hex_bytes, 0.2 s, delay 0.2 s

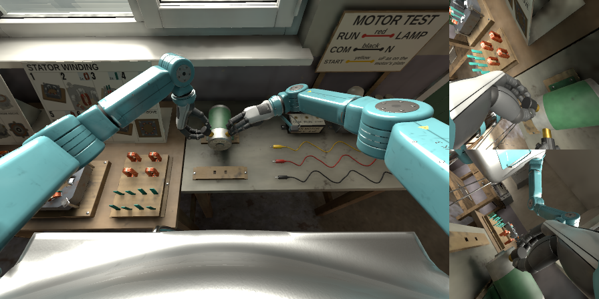R 36 508 373, -64 77 -1, -70 -60 -39, 24, tips 15 27 125, 24 66 125, 7 66 126. L -71 506 370, 64 76 1, 70 -60 38, 23, tips 15 -28 125, 24 -66 126, 6 -66 126. Base. Head 0 60. Camera 1418, 0 87 50, 100 0 0

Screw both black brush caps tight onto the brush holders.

8027FE7FC7FB806942F1E81386C7E37F07C17EB7FA7D57F28057FB7FF7FF7FC938F588027CD7E37FF8217F38028277EC800800800800800
